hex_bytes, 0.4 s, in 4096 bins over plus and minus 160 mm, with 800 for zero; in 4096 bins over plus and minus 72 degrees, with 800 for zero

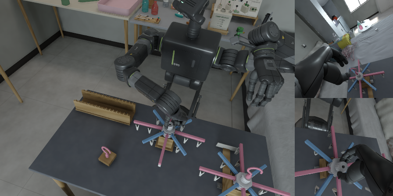R 146 709 498, -16 98 -12, 78 20 59, 28, tips 15 24 124, 24 67 126, 6 68 126, -10 40 66, -22 39 60. L 378 441 421, -7 94 -34, 0 34 94, 23, tips 15 -27 125, 24 -65 126, 7 -66 125, -10 -40 66, -22 -39 59. Base. Camera 861, 4 73 68, 100 -6 0

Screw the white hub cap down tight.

7FF7FD80580D89DB23EA38178C27CF7F579A7DC8007AF7D98008007DA8028007DC800800800800800800C0D800800800800800800800800800800800800800800800800800800
